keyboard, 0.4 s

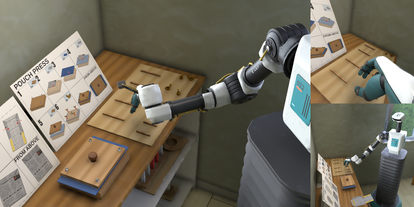R -97 1106 1332, -38 91 17, 19 -10 98, 28, tips 15 26 125, 23 69 125, 6 68 125, -10 40 66, -21 39 59. Base. Camera 2001, -1 63 77, 100 1 0

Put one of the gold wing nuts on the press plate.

> d49 f21 w80 k1 e4
